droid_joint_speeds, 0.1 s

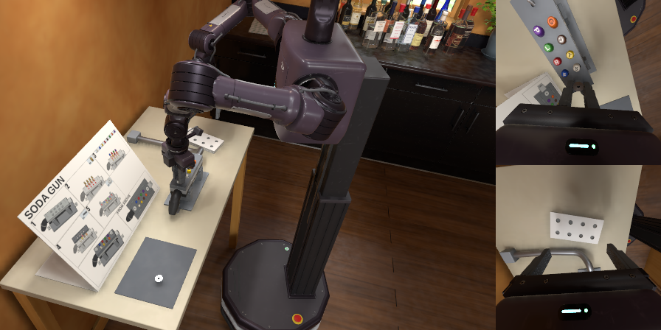R joints 105 69 -119 125 -74 -5 70, 366 -282 1017, 0 0 -100, -96 27 0, 110. L joints 108 12 -131 104 -50 9 -139, 427 55 980, 0 0 -100, -67 74 0, 20. Torso joints 859. Base. Camera 314 929 1812, -9 -75 -66, -100 5 9

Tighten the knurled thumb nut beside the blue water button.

[0.00, 0.00, 0.00, 0.00, 0.00, 0.00, 0.00, 0.00, 0.02, -0.02, -0.03, 0.00, 0.04, 0.02, -0.24, 0.69, 0.000, 0.000, 0.000, 0.00]
